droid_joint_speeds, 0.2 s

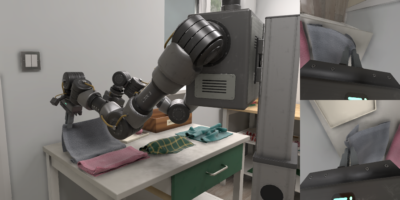R joints 36 -10 -22 88 10 -102 -61, 638 -51 137, 38 11 -92, -90 26 -34, 5. L joints 42 -9 0 78 -17 -101 -85, 689 144 137, 33 -10 -94, 90 -26 35, 10. Torso joints 753. Base. Camera -159 886 410, 50 -85 -15, -86 -51 0

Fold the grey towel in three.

[-0.02, 0.11, -0.12, 0.64, -0.07, 0.01, 0.05, 1.00, -0.04, -0.10, 0.13, 0.59, -0.07, -0.04, -0.06, 0.96, 0.000, 0.000, 0.000, 0.00]
